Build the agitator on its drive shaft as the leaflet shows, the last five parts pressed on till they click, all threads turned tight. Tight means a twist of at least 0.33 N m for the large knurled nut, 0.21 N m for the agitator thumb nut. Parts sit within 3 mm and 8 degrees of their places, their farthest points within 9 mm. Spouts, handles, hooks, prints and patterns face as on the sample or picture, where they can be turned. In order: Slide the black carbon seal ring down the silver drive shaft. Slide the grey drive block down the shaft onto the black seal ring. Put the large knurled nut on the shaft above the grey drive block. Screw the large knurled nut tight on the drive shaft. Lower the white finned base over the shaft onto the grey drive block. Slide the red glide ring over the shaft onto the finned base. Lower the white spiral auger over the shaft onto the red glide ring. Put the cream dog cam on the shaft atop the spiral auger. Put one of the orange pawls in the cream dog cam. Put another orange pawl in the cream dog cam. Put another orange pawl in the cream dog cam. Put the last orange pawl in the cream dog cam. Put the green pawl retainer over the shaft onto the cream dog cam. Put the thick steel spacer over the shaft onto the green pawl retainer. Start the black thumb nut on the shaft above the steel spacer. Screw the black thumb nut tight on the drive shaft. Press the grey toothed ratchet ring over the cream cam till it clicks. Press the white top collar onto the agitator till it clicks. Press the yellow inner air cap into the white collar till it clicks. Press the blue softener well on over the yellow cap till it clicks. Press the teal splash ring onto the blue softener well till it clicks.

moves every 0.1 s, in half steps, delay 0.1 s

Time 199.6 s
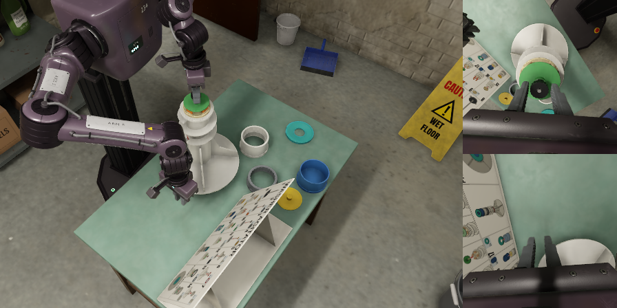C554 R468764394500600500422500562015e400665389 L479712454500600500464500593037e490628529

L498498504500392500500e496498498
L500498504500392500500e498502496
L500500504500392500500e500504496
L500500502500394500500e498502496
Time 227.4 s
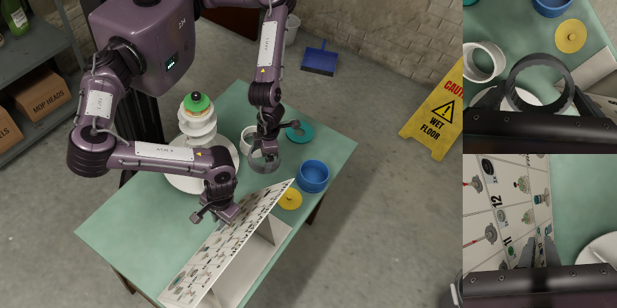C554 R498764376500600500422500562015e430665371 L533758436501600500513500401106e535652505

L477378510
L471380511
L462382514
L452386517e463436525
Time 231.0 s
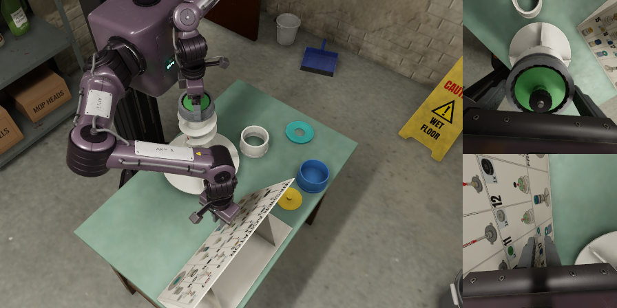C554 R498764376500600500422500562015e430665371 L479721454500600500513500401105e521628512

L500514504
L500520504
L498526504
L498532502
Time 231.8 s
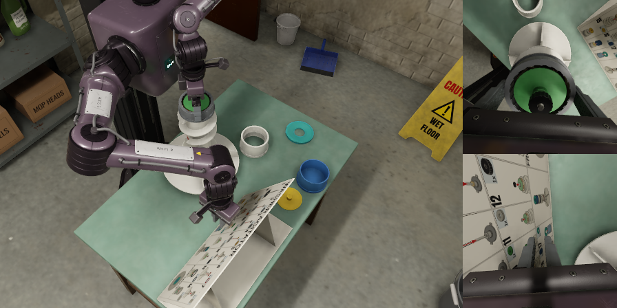C554 R498764376500600500422500562015e430665371 L479722454500600500514500401105e521629511

hold
L500532504
L500536504
hold
L500534504
R500500500 L500498500500500500500
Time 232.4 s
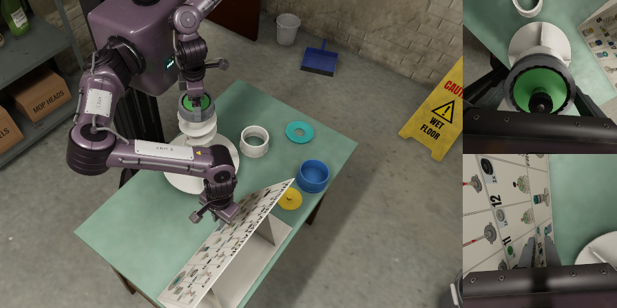C554 R498764376500600500422500562015e430665371 L478722454500600500514500401106e521629511

hold
hold
hold
hold
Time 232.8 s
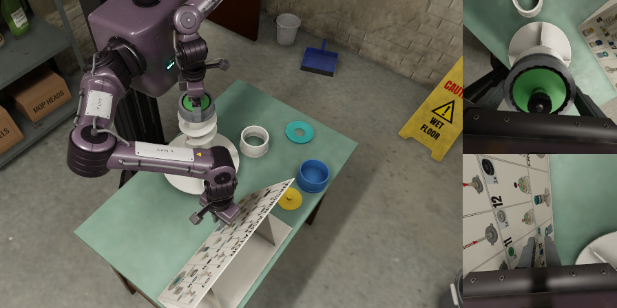C554 R498764376500600500422500562015e430665371 L479722453500600500514500401105e521629512

hold
hold
L500498502500502500500
hold
hold
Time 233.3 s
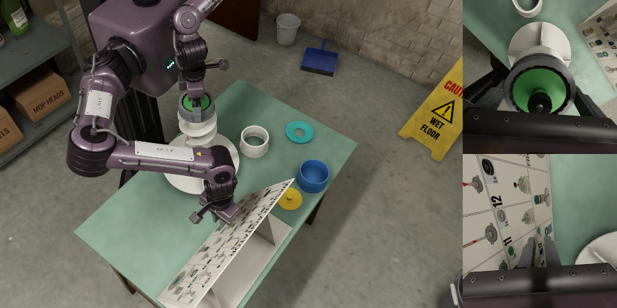C554 R498764376500600500422500562015e430665371 L479722453500600500514500401105e521629512

hold
hold
L500496502
L500494502
hold
L498494502
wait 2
L498498502
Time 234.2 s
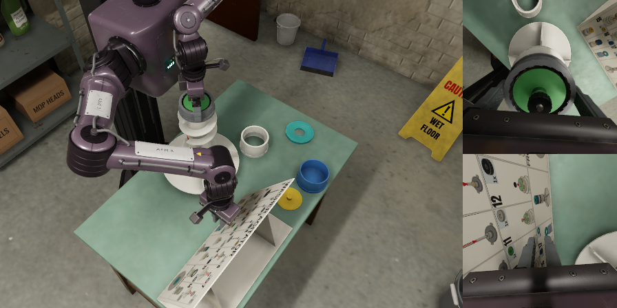C554 R498764376500600500422500562015e430665371 L479722453500600500514500401105e521629512

L498502502500500500510
hold
hold
L500500502
hold
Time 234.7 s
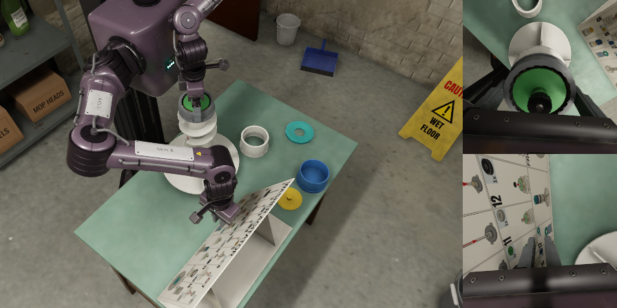C554 R498764376500600500422500562015e430665371 L479722453500600500514500401107e521629511

hold
R500498504500500500517 L500498504
R507496513500506500500 L500484504
R516494526502512498500 L498466504
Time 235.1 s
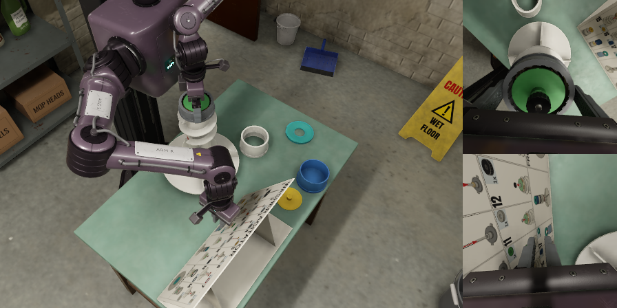C554 R498765376500600500422500563015e431665371 L479722453500600500514500401110e521629512

R530494545504522496500 L497446506
R544492563505534494500 L501432506500500500460
R559490580505544492500 L513438509500496500460
R571490593507552491500e559502514 L525454516500490500460
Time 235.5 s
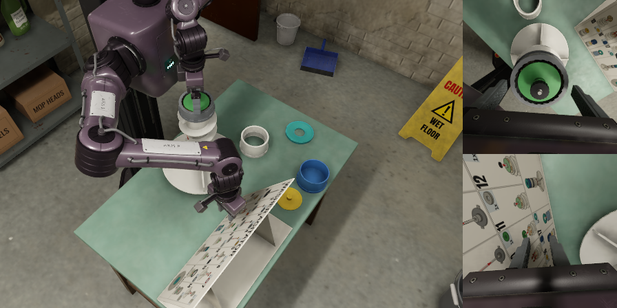C554 R506763387504600503437500578032e438666372 L479710453500600500514500401110e519624518

R577492598507554489500e565504518 L536480522500484500500
R577494596505554488500e568510523 L546504525500480500460
R577502594503556488500e576516529 L559530532500472500473
R579506592503556486500e581518538 L573548537500464500500
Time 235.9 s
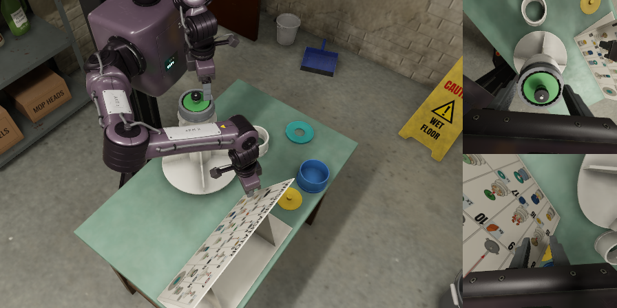C554 R524762408513599503473500596032e454668378 L488707458500600500527500404064e525625526

R580516584501554486500e580524544 L577566540500460500500
R580528570501552488500e583530554 L573580539500456500500
R572542549499548490500 L567590537500454500500
R566552528497544490500 L561594532500456498500
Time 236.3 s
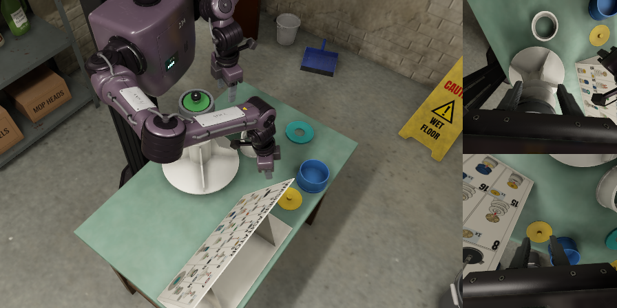C554 R542767425522597497514500599032e472674389 L505723466499600500557500418059e536636533

R560566504497544488500 L554598527500456498500
R556576483497546488500 L550600525500456498500e535556509
R543576468497544490500 L548604523498456498500e529556507
R534564465495538491500 L544604522498456500500
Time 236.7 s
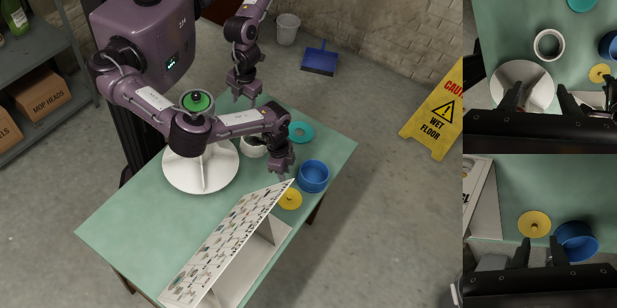C554 R555783425527595486547500588032e481686399 L518746472500600500581500442059e543648535

R521544470495526493500 L538606522500454500500
R510526481496516496500 L534606519500456500500
R501510488 L529594515500462498500
L521578510498468498500
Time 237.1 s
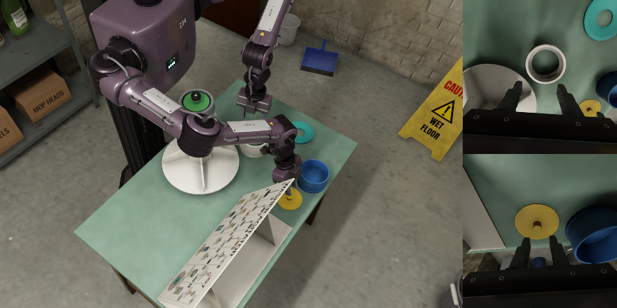C554 R560792419527594478562500578032e483692402 L527770476499600500596501472059e549663535

L512554505498478498500
L506532505500488500500
L500514502500494500500
L498502500
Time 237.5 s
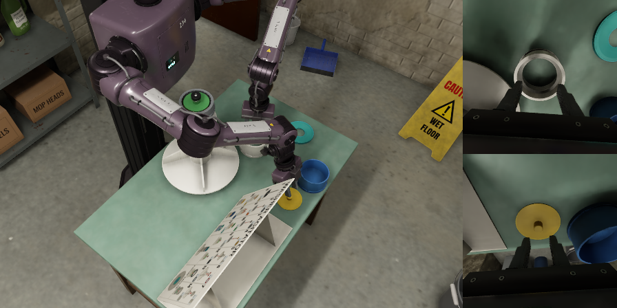C554 R560792419527594478562500579032e483692402 L530781478500600500599500487059e550669535

hold
hold
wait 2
R496500498 L496498498
hold
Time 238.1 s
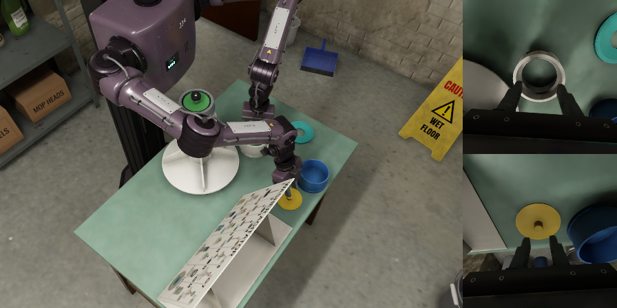C554 R560792419527594478562500579032e483692402 L530781477500600500599500487059e550669535

hold
L498498500
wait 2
L498508500
L498518502
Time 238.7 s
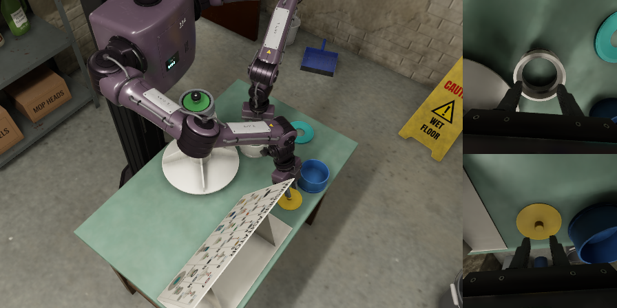C554 R560792419527594478562500579032e483692402 L530781477500600500599500487059e550670534

L498532502e501516488
L498540500
L498540500e503534494
L498532500e503544506
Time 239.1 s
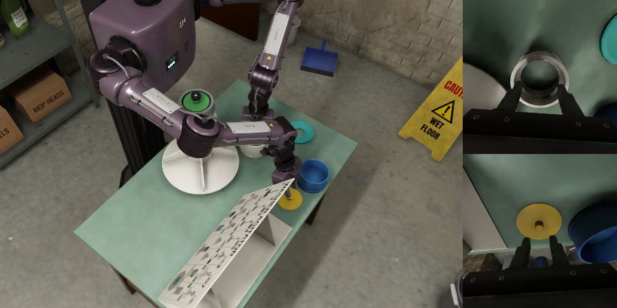C554 R560792418527594478562500579032e483692402 L530789477500600500599500487059e550675532

L498522500
L498514502500500500518
hold
hold
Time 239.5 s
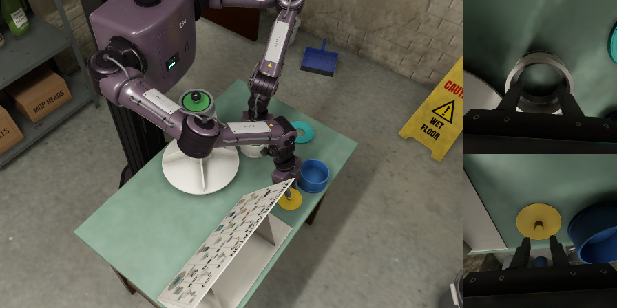C554 R560792419527594478562500579032e483692402 L529793477500600500599500487059e550679533

L500498500
hold
hold
L498496500
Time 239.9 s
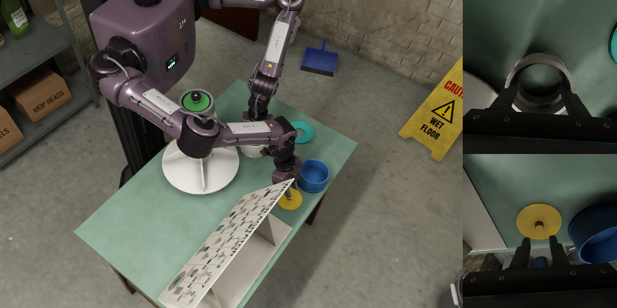C554 R560792418527594478562500579032e483692402 L530793477500600500599500487073e550679533

L498486500
L498468500500504500500
L498442500500512500500
L496418500500522500500
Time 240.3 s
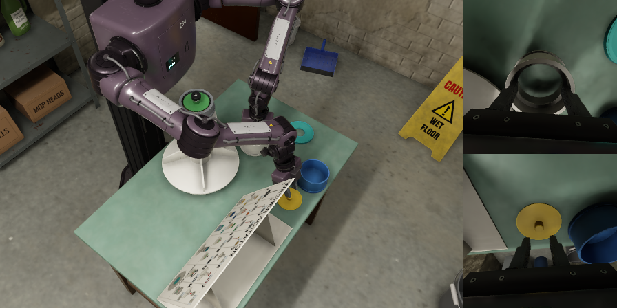C554 R560792419527594478562500579032e483692402 L530787477500600500599500483073e550675534

L494396499500530500500
L494382499500536500500
L492378499500538498500e484424521
L488378497500536498500e480424520
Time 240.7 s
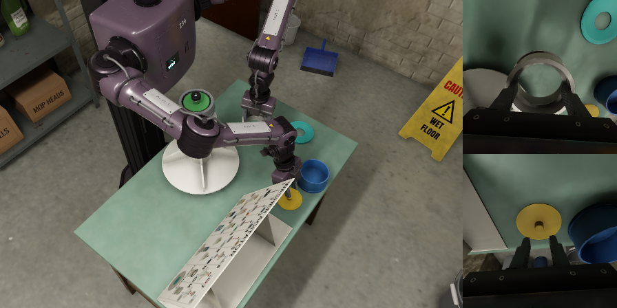C554 R560792418527594478562500579032e483692402 L529762477500600499591500458074e548659540

L484378494500536500500e476430520
L483378492502538500500e470430515
R498498500 L479378490502538500500e459418510
L473380487500538500500e451416507
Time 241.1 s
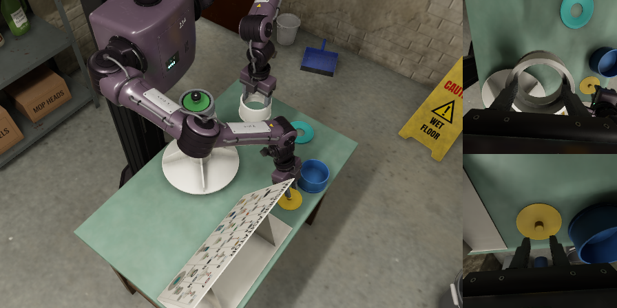C554 R560792419527594478562500579032e483692402 L525735475500600500575500434074e541643544

L466382483500538500500e443416505
L458386480500538500500e442428498
L448390475500536500500e449444491
L439398470500536500500e445446483
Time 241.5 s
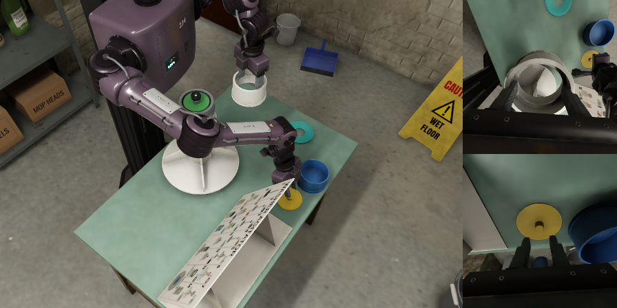C554 R559792418527594478562500579032e483692402 L516710471501600499553499415074e529627545

L427412465500538500500e442448472
L414428459502536500500e448460461
L402448454502536500500e455472447
L398468452500536500500e459478442
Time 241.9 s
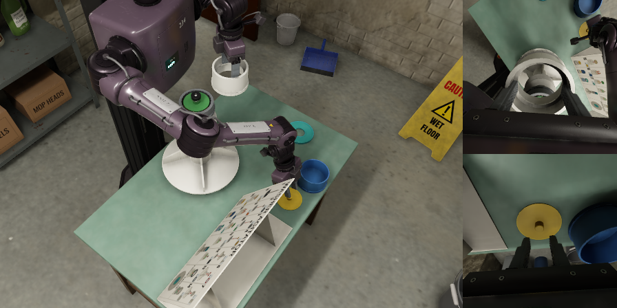C554 R559792418527594478562500579032e483692402 L498694463501600500527500404074e516617537

L404488455500532502500e465486442
L417500462500526502500
L444504475498518500500
L467504487498512500500
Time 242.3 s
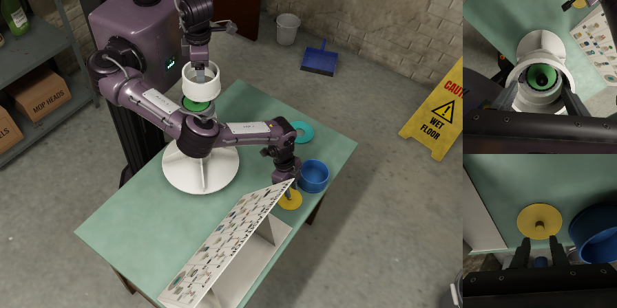C554 R559792418527594478562500579032e483692402 L480693454501600500507500400074e509615527

L484502496
L496500500
hold
hold
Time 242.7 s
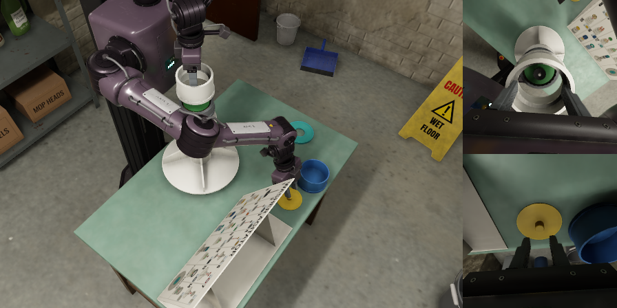C554 R560792418527594478562500579032e483692402 L479694453500600500504500400074e509615525

hold
L496510504
L496522504
L498532504
